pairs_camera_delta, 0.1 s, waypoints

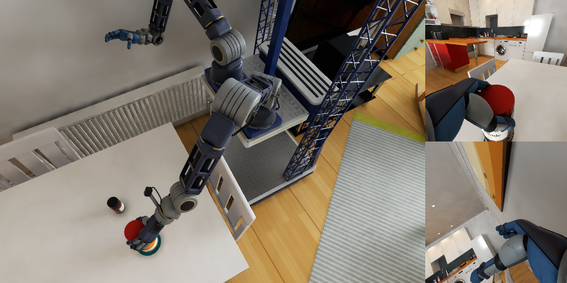R -418 -442 1150, -22 73 -64, -89 -41 -17, 81, tips 13 -10 103, 18 89 104, 3 90 105, -11 90 102. L -251 289 839, -72 22 65, 20 -84 50, 59, tips 12 -6 104, 17 -77 106, 3 -79 105, -11 -78 102. Camera 1064, -1 -52 -86

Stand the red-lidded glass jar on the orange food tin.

R: position x=+0 y=+0 z=+0 | L: position x=-1 y=-1 z=-1 rotation rx=+0.0 ry=+0.1 rz=+0.0 grip=-15 thumb thumb_x=+3 thumb_y=-44 thumb_z=-13 index index_x=+0 index_y=+20 index_z=+0 middle middle_x=+0 middle_y=+16 middle_z=-2 ring ring_x=+1 ring_y=+9 ring_z=+0
